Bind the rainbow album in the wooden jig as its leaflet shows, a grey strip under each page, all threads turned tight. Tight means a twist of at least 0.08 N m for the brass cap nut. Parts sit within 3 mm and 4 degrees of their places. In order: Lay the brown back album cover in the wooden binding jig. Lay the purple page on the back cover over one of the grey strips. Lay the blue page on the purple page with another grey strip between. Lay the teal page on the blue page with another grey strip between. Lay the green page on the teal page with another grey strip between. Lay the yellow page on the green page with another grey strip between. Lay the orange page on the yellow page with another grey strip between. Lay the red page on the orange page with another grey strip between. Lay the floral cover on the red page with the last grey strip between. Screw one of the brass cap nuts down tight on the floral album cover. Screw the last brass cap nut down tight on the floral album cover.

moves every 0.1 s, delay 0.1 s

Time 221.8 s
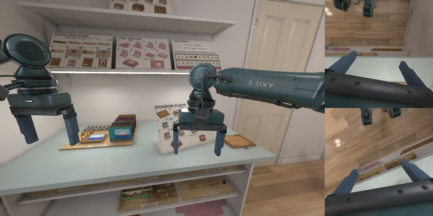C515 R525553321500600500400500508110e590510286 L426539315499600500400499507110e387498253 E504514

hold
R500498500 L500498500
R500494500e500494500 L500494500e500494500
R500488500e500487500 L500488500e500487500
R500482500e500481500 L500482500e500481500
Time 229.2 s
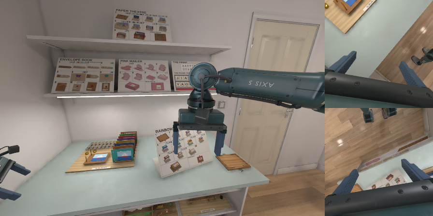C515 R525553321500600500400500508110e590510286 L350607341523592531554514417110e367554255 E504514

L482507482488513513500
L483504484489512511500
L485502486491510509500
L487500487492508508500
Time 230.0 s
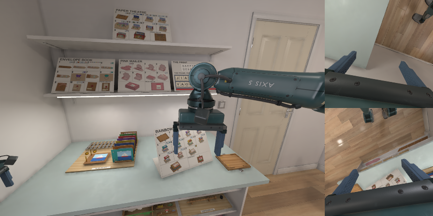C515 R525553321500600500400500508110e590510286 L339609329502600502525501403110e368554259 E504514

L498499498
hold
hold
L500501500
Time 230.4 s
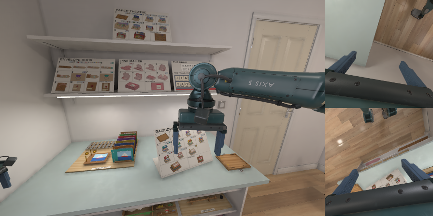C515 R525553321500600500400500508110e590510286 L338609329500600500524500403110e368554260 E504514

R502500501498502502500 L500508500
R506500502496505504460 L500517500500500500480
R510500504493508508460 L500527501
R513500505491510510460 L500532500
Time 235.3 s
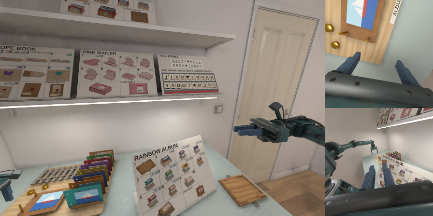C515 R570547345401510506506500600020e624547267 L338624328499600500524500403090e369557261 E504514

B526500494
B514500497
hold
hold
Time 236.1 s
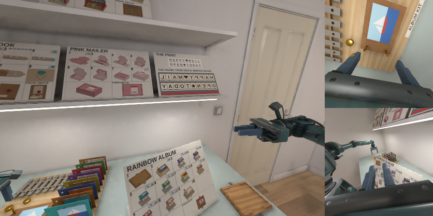C515 R570547345401510506506500600020e624547267 L338624329499600500524500403090e369557261 E504514

E500529
E500559
E500582
E500587
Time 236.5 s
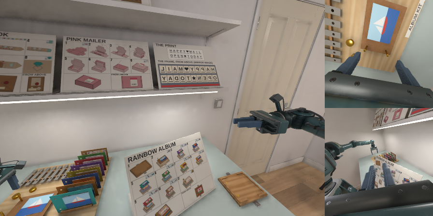C523 R570544346401510506506500600020e624543268 L338621329499600500524500403090e369554261 E504522

E500569
hold
hold
hold
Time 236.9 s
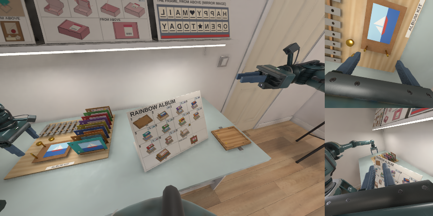C538 R570538347401510506506500600020e624538270 L338615330499600500524500403090e369548262 E504538

hold
hold
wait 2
L500503501
L500507503
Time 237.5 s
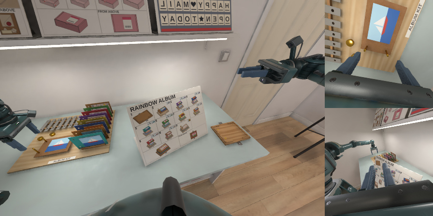C539 R570537348401510506506500600020e624537270 L338615330499600500525500403090e369548263 E504539

L500513505500501500500
L500517506
L501521504500501499500
L500521502
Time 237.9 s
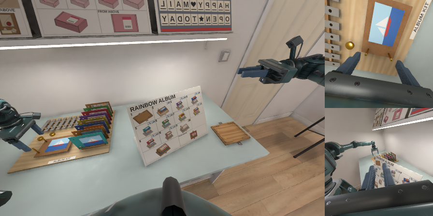C539 R570537348401510506506500600020e624537270 L338622332500600500523500403090e371551267 E504539

L499521501
L500519500
L500514500
L500508500
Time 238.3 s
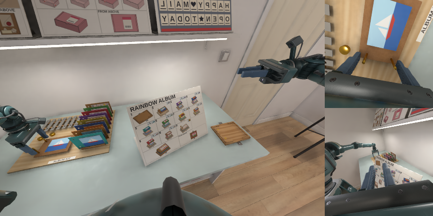C539 R570537348401510506506500600020e624537270 L338630332500600500523500403090e372554269 E504539

hold
L500501500
L500500500500500500472
hold
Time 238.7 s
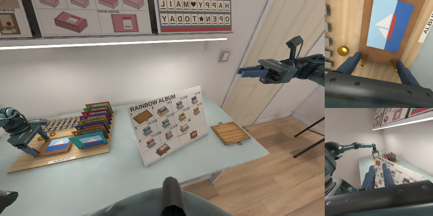C539 R570537348401510506506500600020e624537270 L338631333500600500523500403085e372554269 E504539

hold
hold
hold
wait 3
L500496500
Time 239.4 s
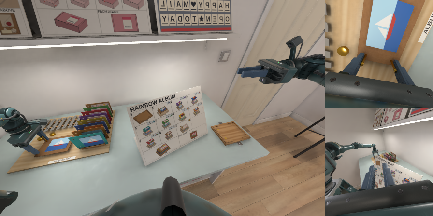C539 R570537348401510506506500600020e624537270 L338631333500600500523500403073e372554269 E504539

L500491500
L500482500
L500472500
L500459500500501500500
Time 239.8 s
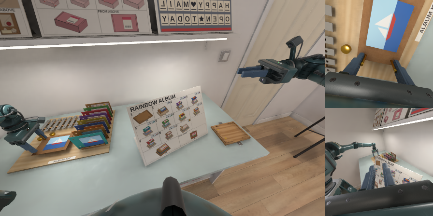C539 R570537348401510506506500600020e624537270 L338625333500600500523500403073e372553268 E504539

L501451500
L505449499500501500500
L511453497500502500500
L521460494
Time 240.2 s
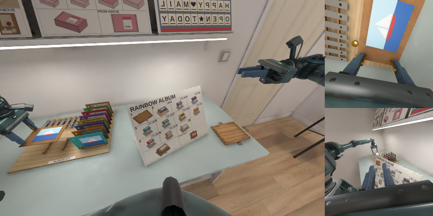C539 R570537348401510506506500600020e624537270 L339605332500600500522500402073e369546264 E504539

L530468491499501500500
L540476489499501500500
L548482488
L552485486499501499500
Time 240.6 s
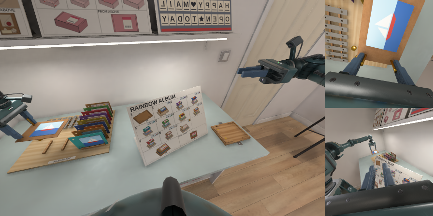C539 R570537348401510505506500600020e624537270 L353592329499600500520500402073e367542255 E504539

L554486486499502499500
L554486486
L553487486500501499500
L554487486500501499500
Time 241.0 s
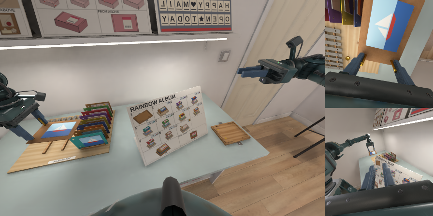C539 R570537348401510505506500600020e624537270 L376586323499600500518500402073e365540249 E504539

L554486486500502499500
L554486487499502499500
L553487487
L554487487499501499500
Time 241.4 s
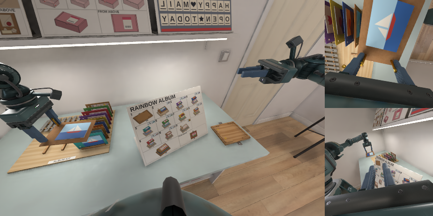C539 R570537348401510506506500600020e624537270 L401579316499600500516500401073e366540251 E504539

L554487487
Re499500500 L553490487500502500500e507500529
L552495487
L550504487
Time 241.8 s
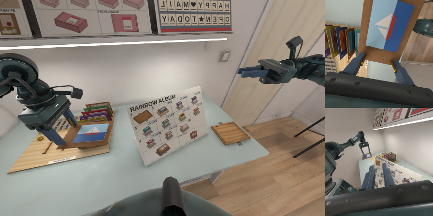C539 R570538348401510505505500600020e624538270 L424575310499600501514501401073e369541263 E504539

L548513488499501499500
L546522489500502499500
L544529489e519511533
L544533489500501499500e522513534
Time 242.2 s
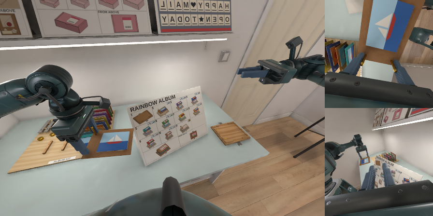C539 R570538348401510506506500600020e624537270 L443584305499600500512500401073e375545278 E504539

L543533489500501499500e525515534
L543533489500502499500
L543534489
L543533489500501500500
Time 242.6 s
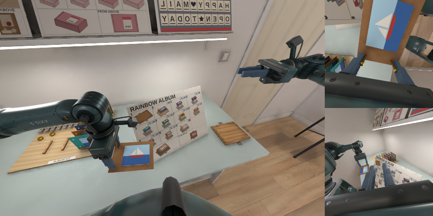C539 R570537348401510506506500600020e624537270 L462598301500600500510500401073e388553293 E504539

L541531490500501500500
L534526491
L524519494500501499500
L513510497
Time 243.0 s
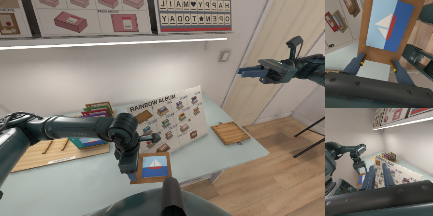C539 R570537348401510506506500600020e624537270 L477610297499600500509500400073e402562302 E504539

L505504499
hold
hold
L500500500
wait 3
L500499499
hold
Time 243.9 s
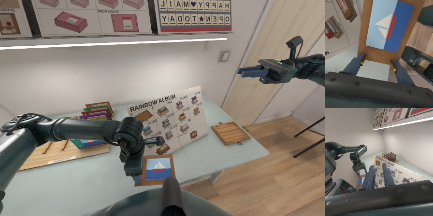C539 R570537348401510506506500600020e624537270 L478611296500600500509500400073e403563302 E504539

hold
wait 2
B500497501
B502493503
B503488505
